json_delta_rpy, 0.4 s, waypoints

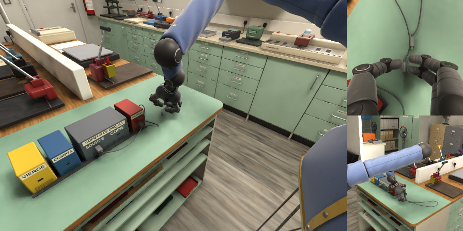R 703 -330 33, 40 -36 -84, -90 -32 -29, 11, tips 0 -17 158, 15 17 160, -15 16 160. Camera 341 270 512, 36 -71 -61, -89 -46 1

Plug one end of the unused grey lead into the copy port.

{"arm": {"position": {"x": 0.4, "y": -0.2, "z": -15.5}, "rotation": {"roll": 0.2, "pitch": 0.1, "yaw": 2.6}, "thumb": {"thumb_x": 0.0, "thumb_y": -0.2, "thumb_z": 0.2}, "index": {"index_x": 0.0, "index_y": 0.3, "index_z": 0.2}, "middle": {"middle_x": 0.0, "middle_y": 0.3, "middle_z": 0.2}}}
